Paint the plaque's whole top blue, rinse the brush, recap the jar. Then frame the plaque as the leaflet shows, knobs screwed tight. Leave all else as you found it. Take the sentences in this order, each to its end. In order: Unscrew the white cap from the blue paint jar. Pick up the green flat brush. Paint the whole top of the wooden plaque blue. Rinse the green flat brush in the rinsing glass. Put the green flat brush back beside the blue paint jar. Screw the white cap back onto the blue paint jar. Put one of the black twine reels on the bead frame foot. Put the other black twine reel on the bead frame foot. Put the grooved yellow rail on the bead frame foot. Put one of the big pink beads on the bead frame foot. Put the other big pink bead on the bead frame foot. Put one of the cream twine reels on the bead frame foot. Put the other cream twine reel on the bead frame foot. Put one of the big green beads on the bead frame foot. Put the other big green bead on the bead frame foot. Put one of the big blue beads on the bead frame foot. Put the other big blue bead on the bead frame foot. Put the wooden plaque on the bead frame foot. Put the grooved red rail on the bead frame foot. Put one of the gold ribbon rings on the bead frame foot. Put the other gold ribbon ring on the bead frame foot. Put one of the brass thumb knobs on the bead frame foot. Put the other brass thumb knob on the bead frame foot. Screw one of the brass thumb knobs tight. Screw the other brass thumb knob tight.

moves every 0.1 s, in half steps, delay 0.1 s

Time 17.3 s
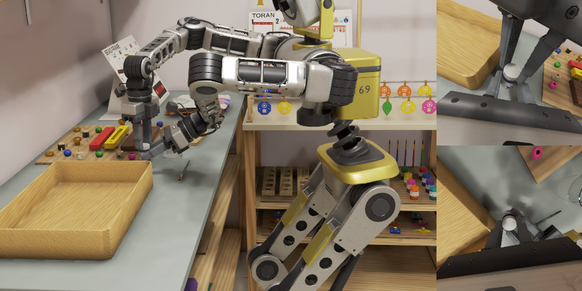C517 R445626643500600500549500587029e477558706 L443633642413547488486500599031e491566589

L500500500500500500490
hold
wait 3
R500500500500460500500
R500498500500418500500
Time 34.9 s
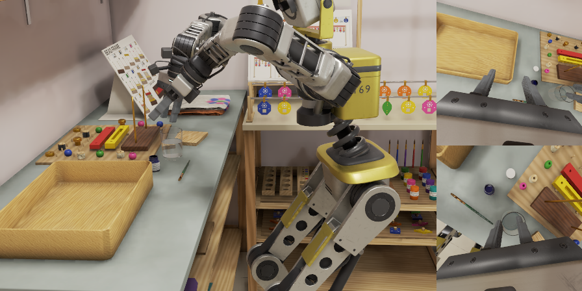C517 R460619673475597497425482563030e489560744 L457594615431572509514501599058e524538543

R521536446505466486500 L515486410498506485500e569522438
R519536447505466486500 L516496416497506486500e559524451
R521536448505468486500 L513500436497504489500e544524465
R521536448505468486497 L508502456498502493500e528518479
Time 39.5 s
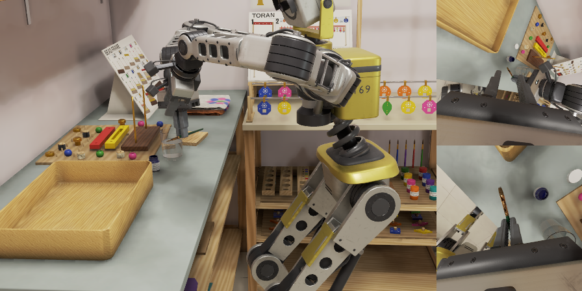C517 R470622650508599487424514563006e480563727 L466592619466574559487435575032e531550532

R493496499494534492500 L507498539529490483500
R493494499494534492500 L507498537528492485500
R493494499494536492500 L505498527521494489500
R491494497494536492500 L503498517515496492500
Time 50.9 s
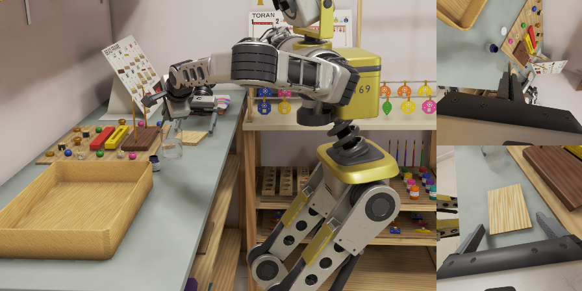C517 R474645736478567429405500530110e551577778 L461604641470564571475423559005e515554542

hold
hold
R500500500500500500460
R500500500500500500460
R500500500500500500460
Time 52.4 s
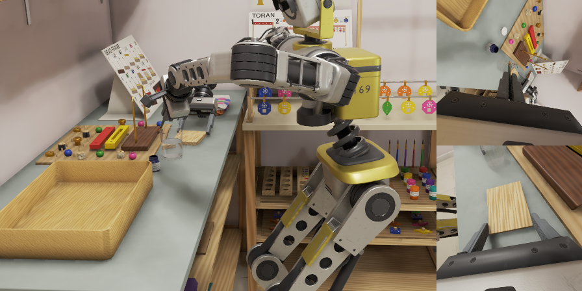C517 R474643736478567429405500530089e553577777 L460604641472567569476426562005e513553544

R528474435500480500500 L485504513474516495500
R538490412500472500500 L482506513470518494500
R541504407499470499500 L481504515469518493500
R533518424497476500500 L481504515467518494500
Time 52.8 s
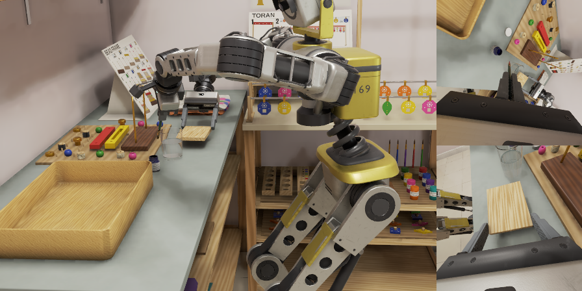C517 R481639721490568427401500514089e551576778 L457606644483580557482441578005e506551556

R522528450499484501500 L481504515469518495500
R512530478500492500500 L481504512469518495500
R503526494 L481504512469518495500
R500514500 L481502512470518494500
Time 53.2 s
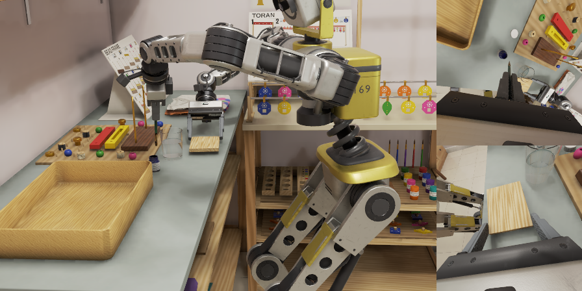C517 R485644711497567426400500503089e546577777 L453606647493593537492462592005e499548572

R501504501 L479502511472516495500
L485502508479514496500
L492502506486510498500
L494502503493504499500
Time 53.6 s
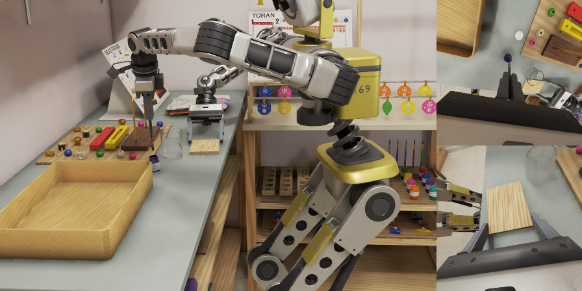C517 R485646711497567426400500504089e546577777 L449607649500598520503480598005e496548585

hold
L500500500
hold
L500502500
L500512500
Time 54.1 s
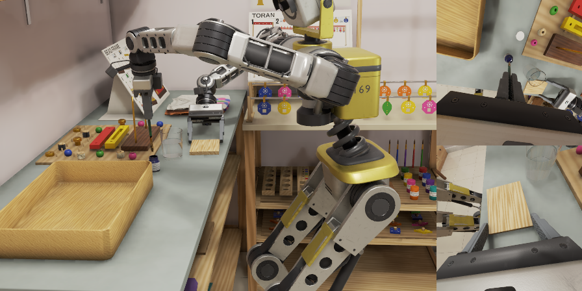C517 R485646711497567426400500504089e546577777 L449607649501598518504482598005e496548586

L501526501
L502538504
L500542506
L499540507
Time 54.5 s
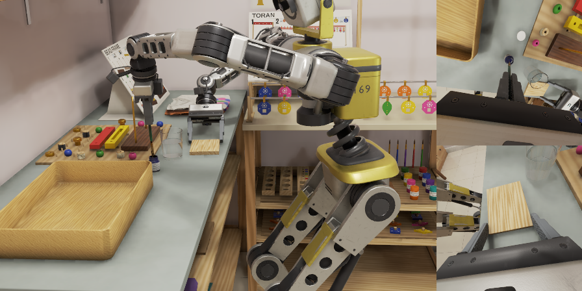C517 R485646711497567426400500504089e546577777 L449613650501598518503482598005e495552586

L500532506e497506509
L500516503e500498506
hold
L500486497
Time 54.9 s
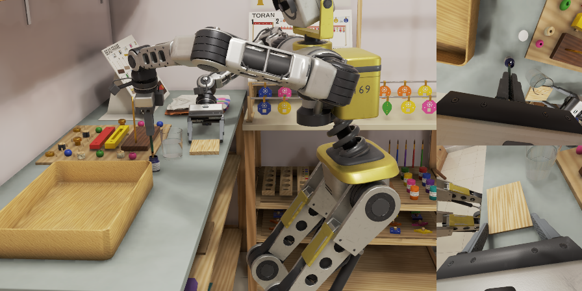C517 R485646711497567426400500504089e546577777 L449619651501598518503482598005e494553587

L500472494
L500462494
L500458494
L498460493
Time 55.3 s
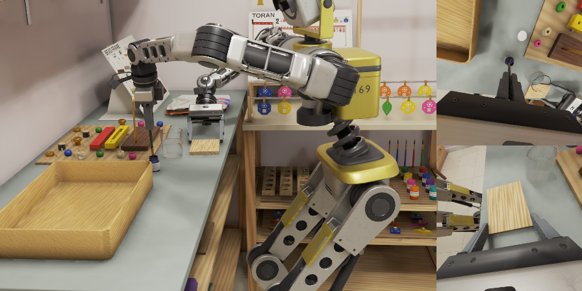C517 R485646711497567426400500504089e546577777 L449612650501598518504482598005e496549586

L503466494
L512472508503500500500
L526472525510500501500
L545466545520500499500
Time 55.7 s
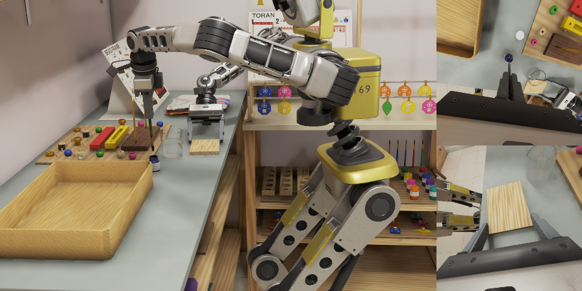C517 R485646711497567426400500504089e546577777 L450605651500598520503480598005e497546584

L561458560525500499500
L572464570528500499500
L579476574530500498500
L580490575530500498500
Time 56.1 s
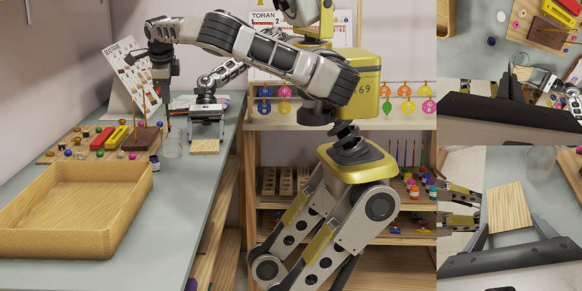C517 R485646711497567426400500504089e546577777 L465597664501592538503462592005e499543580

L578506575531500499500
L570532571531502499500
L563554564532502497500
L553574552532500497500
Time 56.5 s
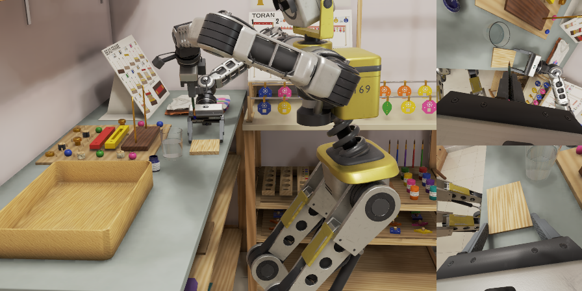C517 R485646711497567426400500504089e546577777 L481601680502581558503442581005e498546579

L542584542530500500500
L537582540525500499500
L535572538520500499500
L528552534511500500500
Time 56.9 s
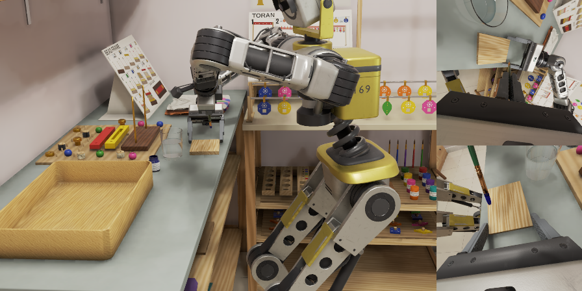C517 R485646711497567426400500504089e546577777 L491618690503567574502426567005e495552585

L519532529
L509516517
hold
hold
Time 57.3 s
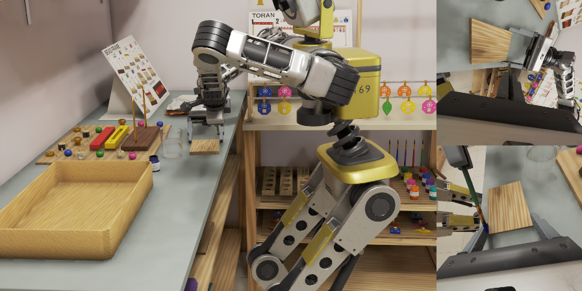C517 R485646711497567426400500504089e546577777 L495624695503565576502424564005e496549593

L500500500
hold
hold
hold
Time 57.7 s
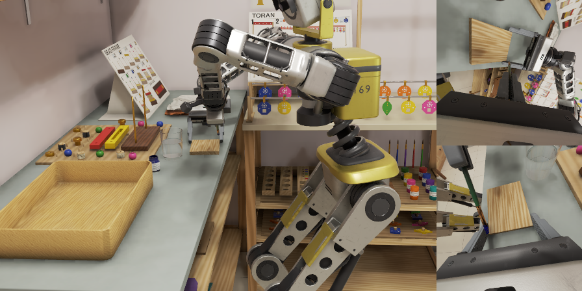C517 R485646711497567426400500504089e546577777 L495624695503565576502424565005e496549593

hold
hold
hold
hold
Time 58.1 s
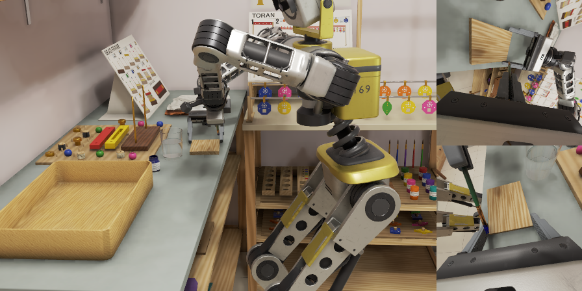C517 R485646711497567426400500504089e546577777 L495624695503565576502424565005e496549593

hold
hold
hold
hold
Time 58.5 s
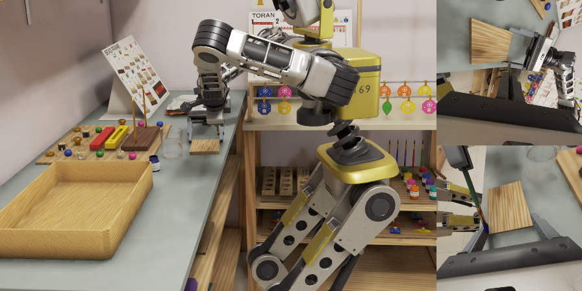C517 R485646711497567426400500504089e546577777 L495624695503565576502424565005e496549593

hold
hold
hold
hold
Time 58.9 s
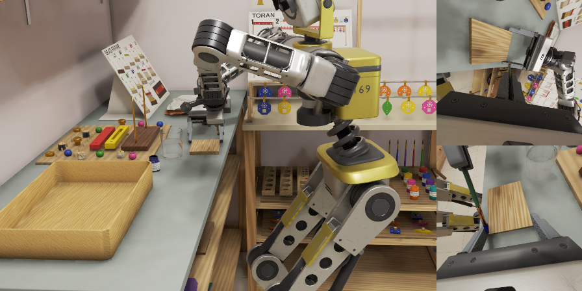C517 R485646711497567426400500504089e546577777 L495624695503565576502424565005e496549593

hold
hold
hold
hold
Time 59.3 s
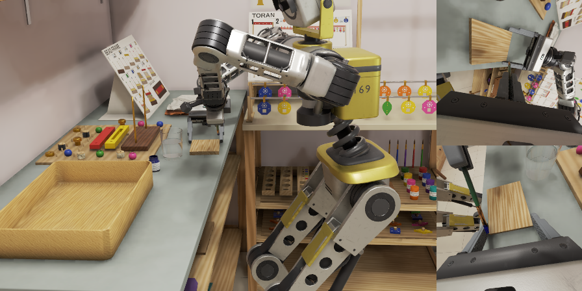C517 R485646711497567426400500504089e546577777 L495624695503565576502424565005e496549593

hold
hold
hold
hold
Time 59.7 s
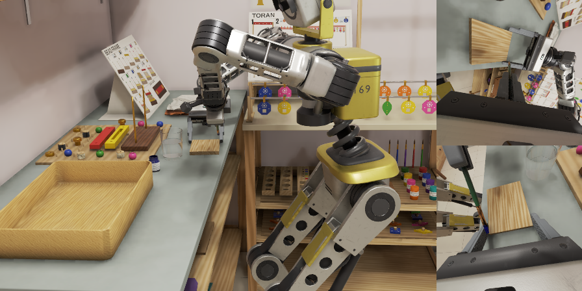C517 R485646711497567426400500504089e546577777 L495624695503565576502424565005e496549593

hold
hold
hold
hold
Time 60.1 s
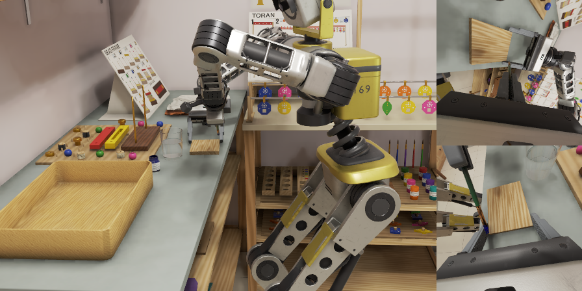C517 R485646711497567426400500504089e546577777 L495624695503565576502424565005e496549593

hold
hold
hold
hold
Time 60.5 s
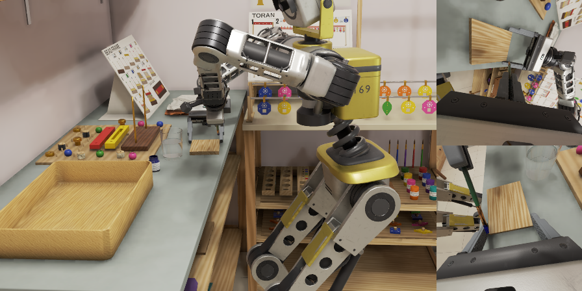C517 R485646711497567426400500504089e546577777 L495624695503565576502424565005e496549593

hold
hold
hold
hold
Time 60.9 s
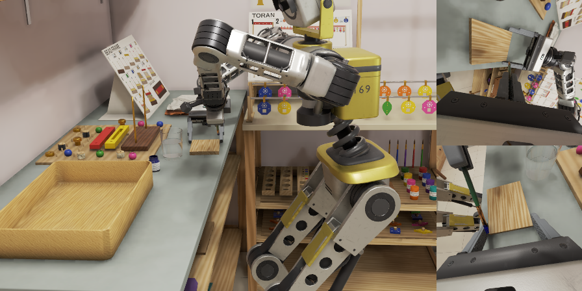C517 R485646711497567426400500504089e546577777 L495624695503565576502424565005e496549593

L499506499
L500512497501498501500
L501516499
L501514499
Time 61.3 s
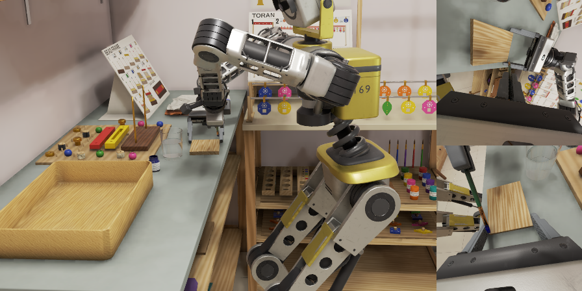C517 R485646711497567426400500504089e546577777 L495627695502564577502423564005e497545597

L498508496
L498502490
L500502486
L501502482
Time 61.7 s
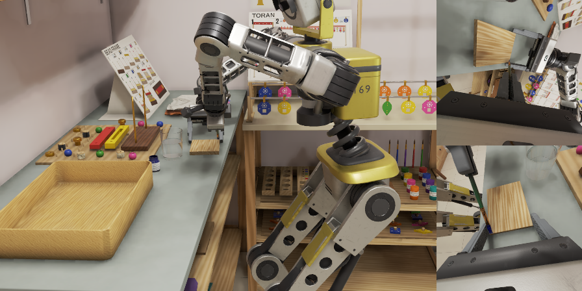C517 R485646711497567426400500504089e546577777 L495628693502564577502423564005e497545596

L501500479
L499500477
L501502479
L501502479
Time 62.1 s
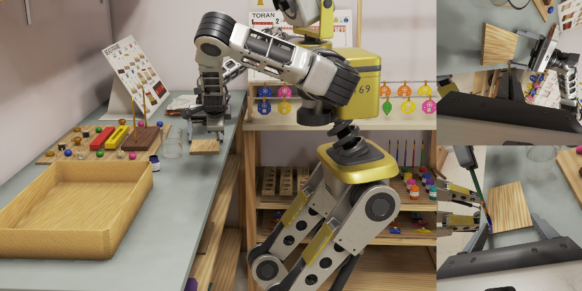C517 R485646711497567426400500504089e546577777 L495628689502564577502423564005e497545592

L499500480
L499500480
L501502479497500500500
L499502477
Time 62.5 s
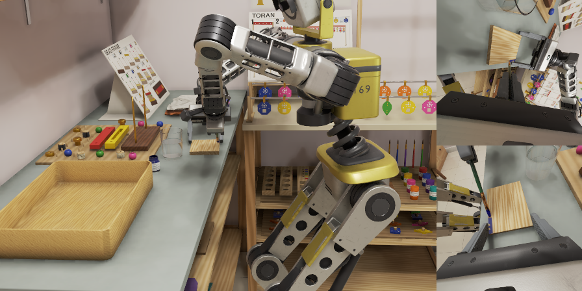C517 R485646711497567426400500504089e546577777 L494628684502564577502423564005e497546586

L499502477
L501502479
L499500480
L499502480
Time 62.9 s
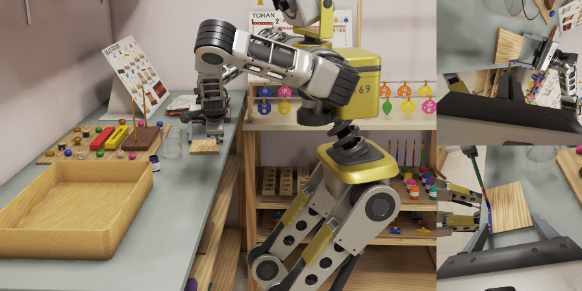C517 R485646711497567426400500504089e546577777 L494628680502564577502423564005e497548580

L501502479
L499502477
L499502477
L501502479
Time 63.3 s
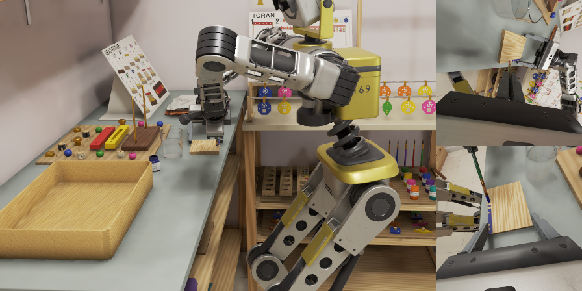C517 R485646711497567426400500504089e546577777 L494628675502564577502423564005e497552572

L499500480
L498500479
L498502479
L501502479
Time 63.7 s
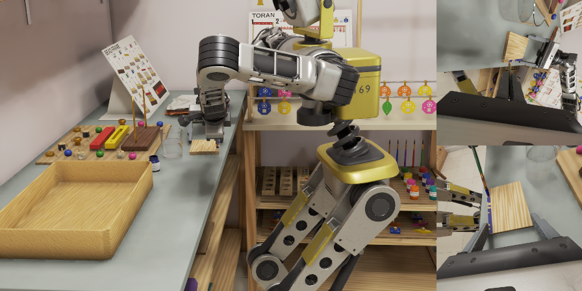C517 R485646711497567426400500504089e546577777 L494628670502564577502423564005e499556566

L501500479
L498500479
L498502479
L499500480
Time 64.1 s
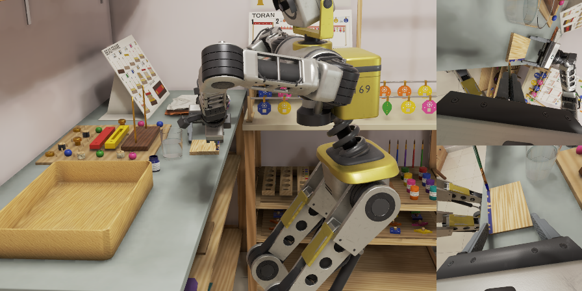C517 R485646711497567426400500504089e546577777 L494628665502564577502423564005e501559559

L500490486
L499480499
L499488518
L499496542
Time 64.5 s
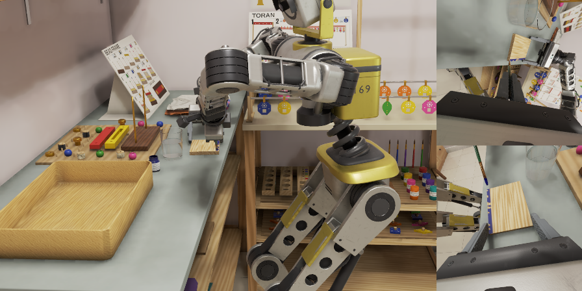C517 R485646711497567426400500504089e546577777 L494625664502565576502424565005e501558559

L497502571
L497502591
L498502602
L496502598
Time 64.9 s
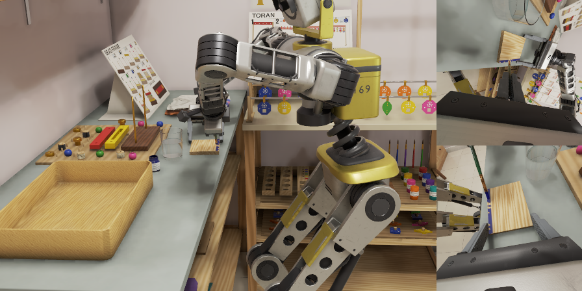C517 R485646711497567426400500504089e546577777 L493626684502565576502424565005e496550582

L498508572
L499512542
L498508514
L498504496
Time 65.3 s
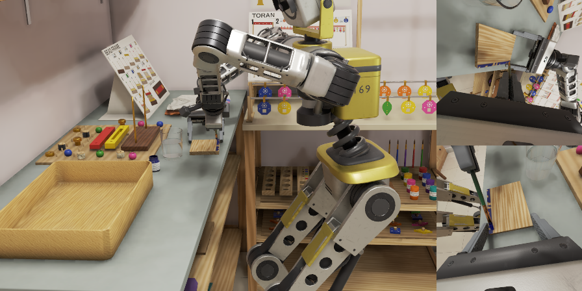C517 R485646711497567426400500504089e546577777 L493627695502564577502423564005e495549595

L498502485
L499502480
L501502479
L499502477
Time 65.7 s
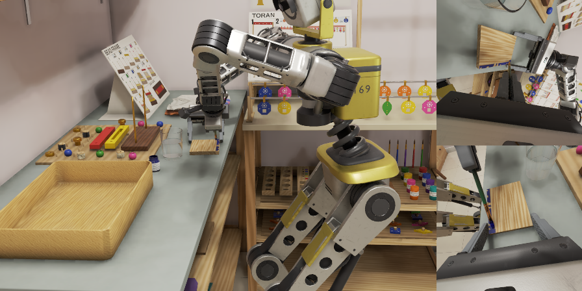C517 R485646711497567426400500504089e546577777 L493628691502564577502423564005e496549591

L499502477
L499502477
L501502479
L499502480
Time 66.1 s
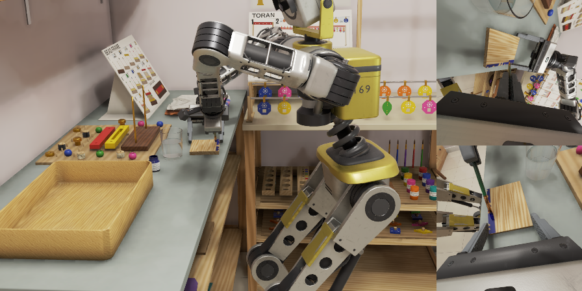C517 R485646711497567426400500504089e546577777 L493628687502564577502423564005e496550586

L499502480
L501500479
L499500477
L498502479
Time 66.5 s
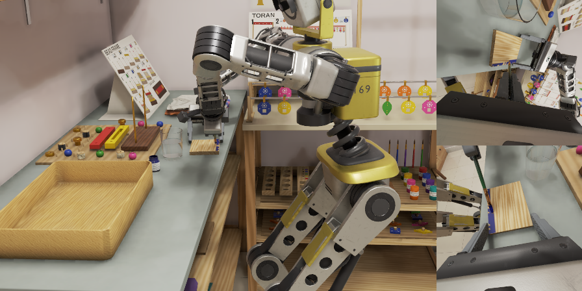C517 R485646711497567426400500504089e546577777 L493628682502564577502423564005e496551580

L499502480e500526465
L501502479e502526463
L499502477e503514470
L499502477e505510474
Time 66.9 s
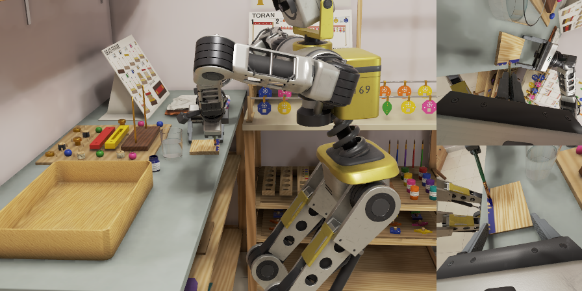C517 R485646711497567426400500504089e546577777 L493628677502564577502423564005e496557572

L499500480e505508480
L499502480e506506476
L499502477e508508474
L499502477e508508477
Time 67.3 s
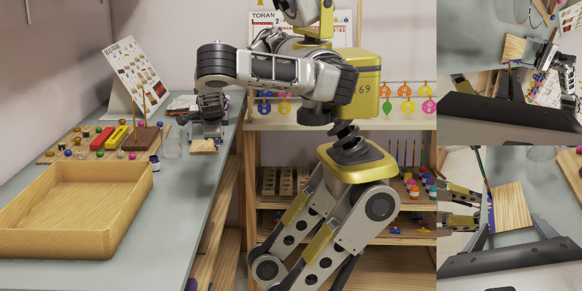C517 R485646711497567426400500504089e546577777 L492628672502564577502423564005e498559566

L498502479e508508477
L498502479e508510477
L499502477e509508478
L501500479e509506481
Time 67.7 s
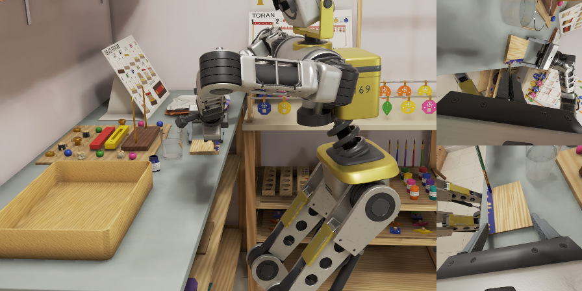C517 R485646711497567426400500504089e546577777 L492628668502564577502423564005e500561561

L499502480e509508478
L499500480e509506481
L498492485e509500484
L498480493e508490488
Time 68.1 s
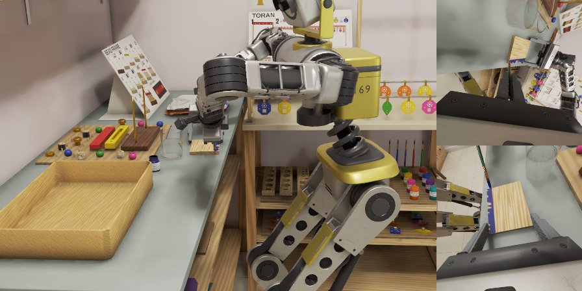C517 R485646711497567426400500504089e546577777 L492628663502564576502424564005e502563556

Le504496493
L500496500e501500499
L499500501501500499500
hold
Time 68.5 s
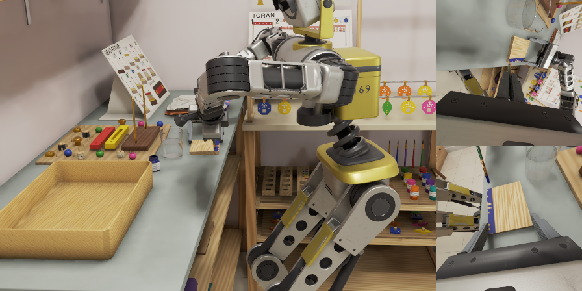C517 R485646711497567426400500504089e546577777 L492625663502565576502424565005e502562555

hold
hold
hold
hold
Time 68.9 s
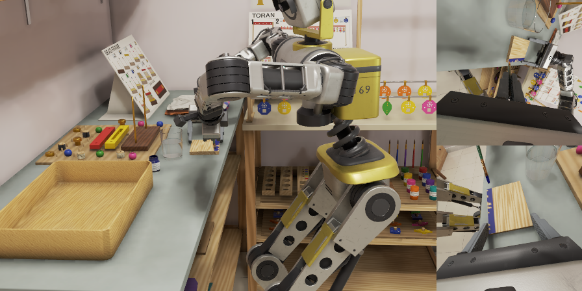C517 R485646711497567426400500504089e546577777 L492625663502564577502423564005e502563555

hold
L499500518
L499500542e478476550
L498502572
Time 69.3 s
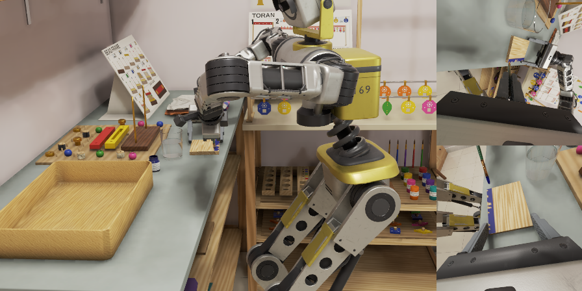C517 R485646711497567426400500504089e546577777 L492625666502564577502423564005e500560560

L498502593
L498502602
L498502596
L498508572
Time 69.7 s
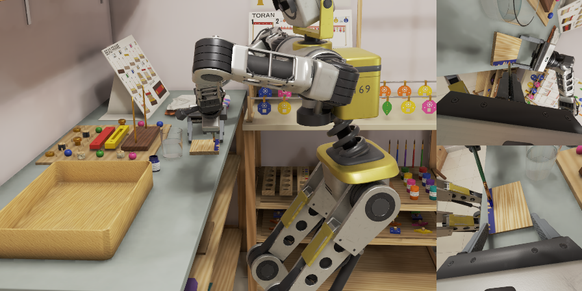C517 R485646711497567426400500504089e546577777 L492626687503565576502424565005e494554585

L499512542
L498510514
L498504496
L498502485
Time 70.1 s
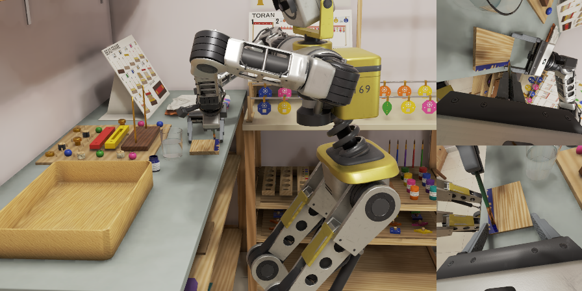C517 R485646711497567426400500504089e546577777 L492628694502564577502423564005e494554591

L498502479
L498502479
L501502479
L501502479
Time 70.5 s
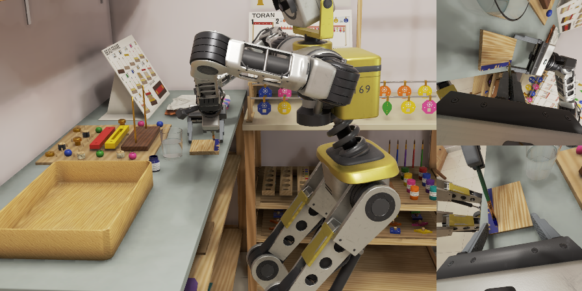C517 R485646711497567426400500504089e546577777 L491628690502563577502423563005e494555586

L499500477
L501500479
L499502480
L499502480
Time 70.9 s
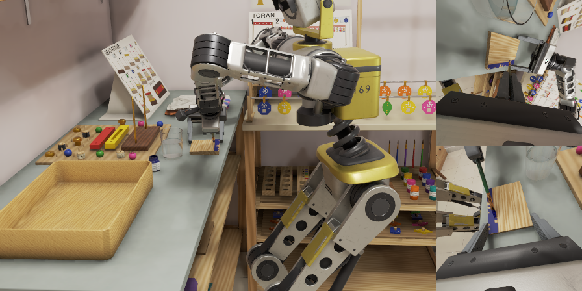C517 R485646711497567426400500504089e546577777 L491628685502564577502423564005e494556581

L499502477
L499502477
L499502477
L501502479
